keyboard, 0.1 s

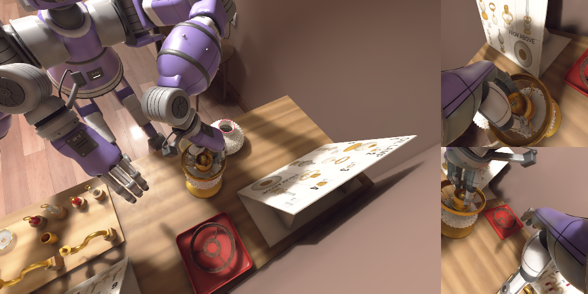R -201 440 195, 0 100 0, 81 0 -58, 96, tips 15 -33 109, 22 127 109, 4 127 111, -12 128 107. L -10 509 267, -17 99 -3, -97 -17 -18, 43, tips 16 -17 124, 24 -74 125, 6 -75 125, -10 -40 62. Camera 672, 6 85 52, 100 -7 0

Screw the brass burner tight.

L> e12 x15 ring 0 0 -2
